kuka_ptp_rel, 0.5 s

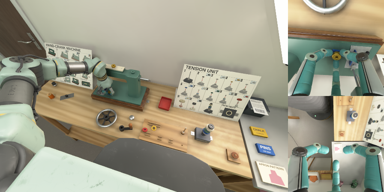R joints 147 73 -122 132 -105 121 -135, 304 -348 397, 0 0 -100, 86 -51 0, 40, tips 0 -28 133, 24 14 133, -24 14 133. L joints 82 53 -109 81 -114 68 137, 545 400 85, 13 1 -99, -56 82 -6, 24, tips 0 20 147, 16 -9 146, -19 -10 147. Torso joints 460. Base. Head 16 51. Camera 98 21 691, 61 17 -77, 27 -96 0

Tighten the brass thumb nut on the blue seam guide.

R: GRIP(40.3)
L: PTP_REL {A1 2.00, A2 -1.09, A3 -3.33, A4 -0.71, A5 1.75, A6 -0.45, A7 -31.08}
L: GRIP(4.9)
L: SET_thumb({thumb_x 0.0, thumb_y -8.9, thumb_z -4.5})
L: SET_index({index_x -11.1, index_y 6.1, index_z -6.4})
L: SET_middle({middle_x 11.4, middle_y 7.0, middle_z -6.6})
